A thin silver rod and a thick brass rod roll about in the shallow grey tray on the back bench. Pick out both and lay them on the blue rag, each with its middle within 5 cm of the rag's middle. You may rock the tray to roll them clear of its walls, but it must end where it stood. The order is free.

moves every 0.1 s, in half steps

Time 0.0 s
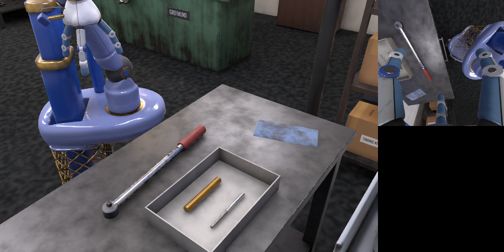C534 R427589457500600499493501600142t500418647i571541647m429541647e401568522

hold
hold
Re497492505
hold
R500502500e491478511
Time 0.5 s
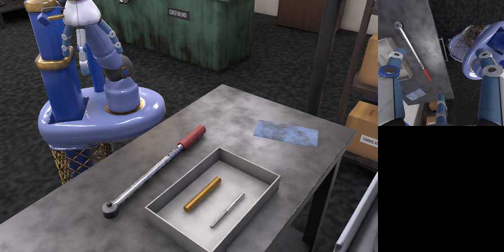C534 R428589457500600499493501600142t500418647i571541647m429541647e401567523

Re489470514
Re490464517
Re491464515
Re488460516
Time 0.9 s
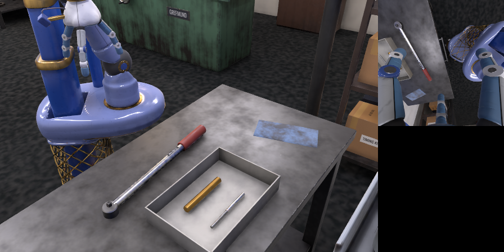C534 R428589457500600500493500600142t500418647i571541647m429541647e399560526

Re488458516
Re489456514
Re489456514
Re490456513
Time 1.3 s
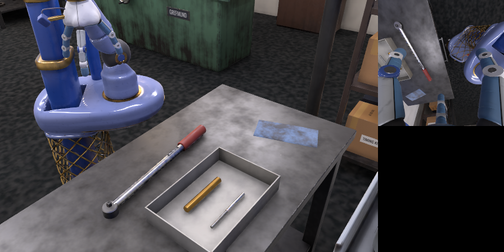C534 R427589457500600500493500600142t500418647i571541647m429541647e396551529

Re491456511
Re492458509
Re491462506
Re492466505
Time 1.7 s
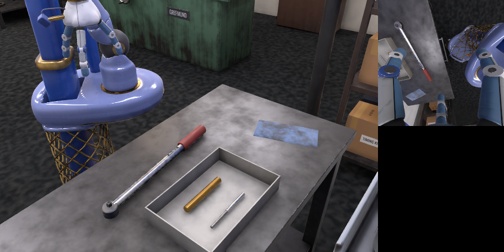C534 R428589457500600500493500600142t500418647i571541647m429541647e394542530

R500498500e492470505
Re495476504
R500498500e496480502
Re496486502
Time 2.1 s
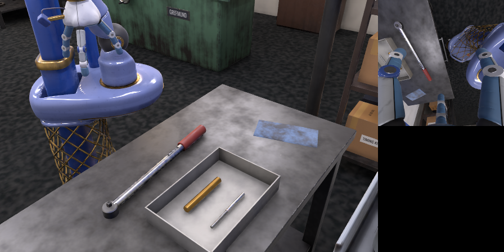C534 R428589457500600500493500600142t500418647i571541647m429541647e393536531

R500496500
R500498500
hold
hold
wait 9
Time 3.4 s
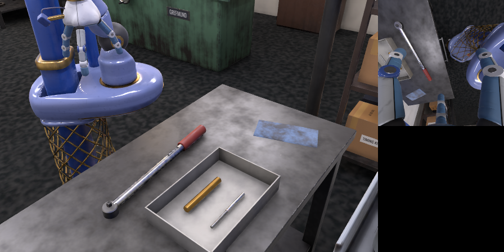C534 R427589457500600499493501600142t500418647i571541647m429541647e393536531

R519508488500506500500t500502500i499499500m501499500
R537516474500514500500t500507500i494497500m506497500
R556524459499522497500t500512500i490494500m510494500
R564530453499528497500t500511500i490495500m510495500
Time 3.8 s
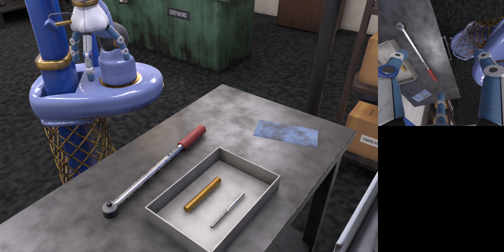C534 R435592452501600500502500600134t500425647i565538647m435538647e396537524

R570534447499532497500t500509500i491495500m509495500
R577534444498534496500t500506500i491495500m509495500
R574534445498536496500t500505500i491494500m509494500
R571534450498536496500t500505500i491494500m509494500
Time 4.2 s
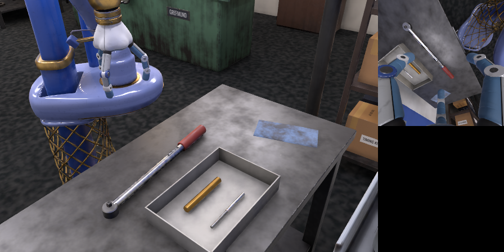C534 R450600441503600500527499596110t500435647i554531647m446531647e403544508

R568536450498534496500t500506500i491494500m509495500
R565536451498536496500t500507500i491495500m509495500
R564538453498536496500t500508500i490495500m510495500
R563542454498536496500t500508500i490495497m510494497e551532459
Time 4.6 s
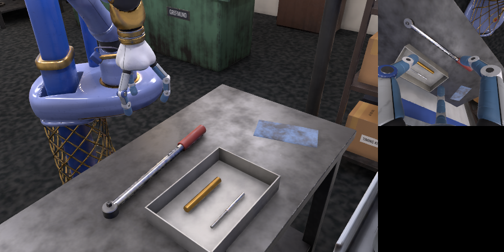C534 R464608431505600499551499586088t500443647i543525647m457525647e413551497

R561546455498536496500t500508500i490494493m510494493
R560548457498536496500t500508500i491495491m509495491
R558552456498534496500t500509498i496497494m504498494
R558556456498534496500t500511493i498499497m502499497e546556460
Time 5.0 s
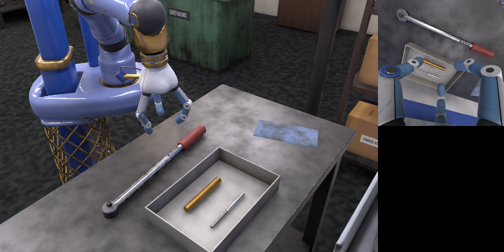C534 R476617423506600498569497572065t500452647i532519640m468519640e424561488

R557562457498536496500t500509494e546560463
R556568459498536496500t500505501i493496497m507495497e549564467
R553576460497536498500t500500499i500500499m500500499e548568471
R549580462498534496500t500503496i500500499m500500499
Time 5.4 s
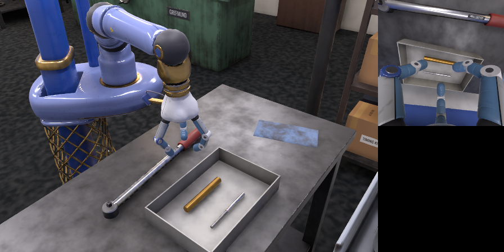C534 R490633413507600495587496549053t500462644i528516637m472516637e436575480

R541576469498528496500t500507495i496498498m504498498
R531568477497522498500t500501498i502501501m498501501
R520554482498514499500t500499498m498501501
R513538487
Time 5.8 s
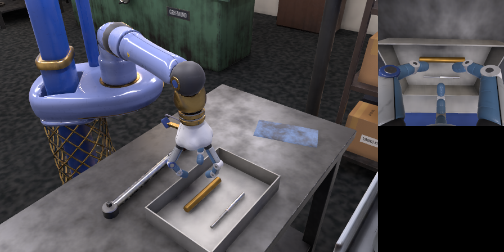C534 R497647408508600494594495534053t500465639i529517637m471517637e445587478

R510524492
R505512496
hold
hold
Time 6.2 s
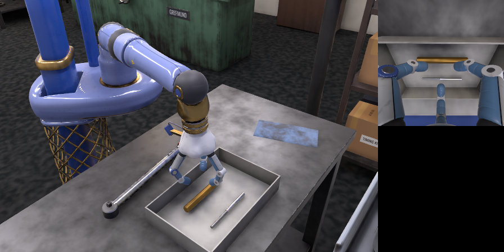C534 R498651407508599494594495534055t500464637i531518638m469518637e447590478

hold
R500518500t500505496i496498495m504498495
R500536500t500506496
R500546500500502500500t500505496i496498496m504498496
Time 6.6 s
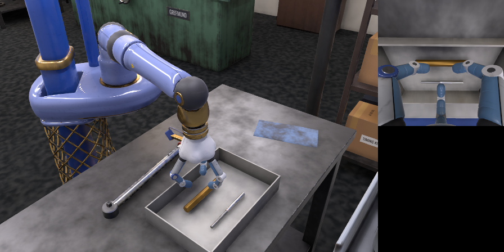C534 R498656407508599493594495533047t500469634i527516633m473516633e446591477

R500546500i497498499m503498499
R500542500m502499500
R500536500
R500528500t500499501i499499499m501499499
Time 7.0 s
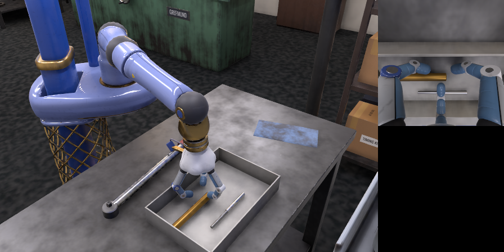C534 R498664407508599493594495533043t500470632i525514633m475515633e445595476

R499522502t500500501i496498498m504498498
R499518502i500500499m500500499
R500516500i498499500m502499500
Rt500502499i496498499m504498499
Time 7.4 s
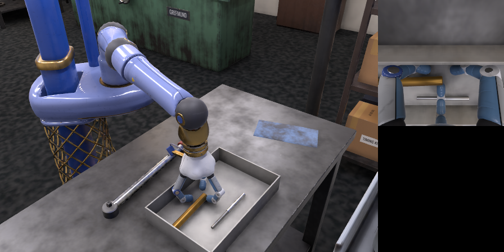C534 R498668407508599493594495533040t500470632i523513632m476514632e444596475

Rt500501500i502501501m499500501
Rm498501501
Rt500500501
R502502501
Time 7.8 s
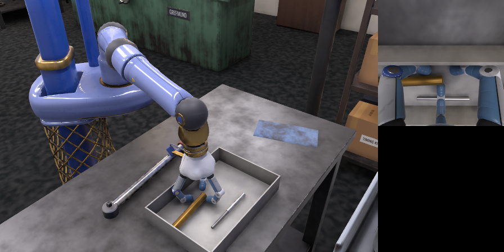C534 R498668407508599493594495533040t500471632i523513632m475514633e444596476

R500484500i504502501
R498460496t500500501
R491438485498498496500i501501501
R484430473494496494500i499500500
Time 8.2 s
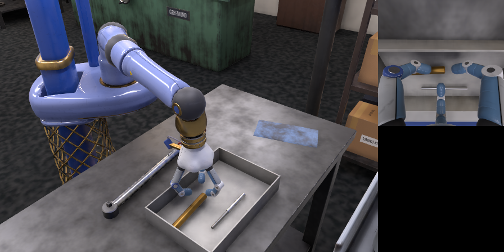C534 R497660405509599493594494533043t500471633i526515633m475515633e444594476

R472440457492494490500
R466460448490494486500
R470480453490494486500
R475492464491496492500
